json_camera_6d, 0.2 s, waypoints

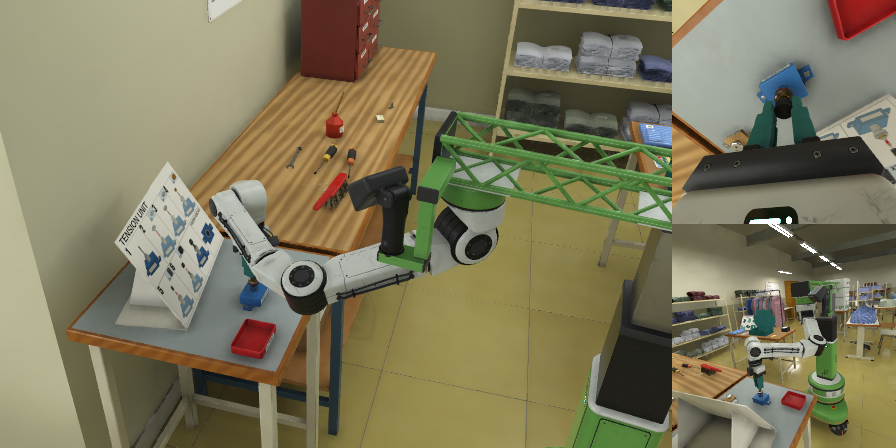R -222 121 1778, -3 84 54, -56 44 -71, 24. Base. Camera 1171, 3 -84 -54
{"arm": {"position": [-0.222, 0.121, 1.778], "rotation": [0.829, 0.323, -0.456, -0.558, 0.437, -0.706], "gripper": 0.024}, "base": [0.000, 0.000, 0.000]}

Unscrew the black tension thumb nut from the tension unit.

{"arm": {"position": [-0.222, 0.121, 1.778], "rotation": [0.997, 0.066, -0.050, -0.077, 0.538, -0.839], "gripper": 0.013}, "base": [0.000, 0.000, 0.000]}
